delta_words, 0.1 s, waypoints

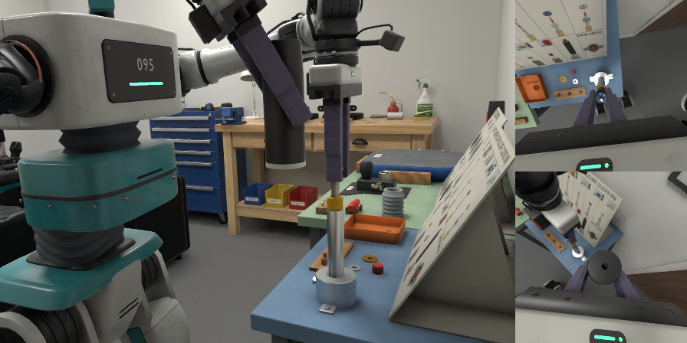R 41 36 522, 49 87 9, 18 0 -98, 49. L 122 144 663, 0 100 0, -45 0 -89, 25. Base. Camera 1167, -1 20 98, 100 4 0

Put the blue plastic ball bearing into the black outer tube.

R up 1 tipaway 0 close 10 L right 0 tipaway 0 open 10 B500500500
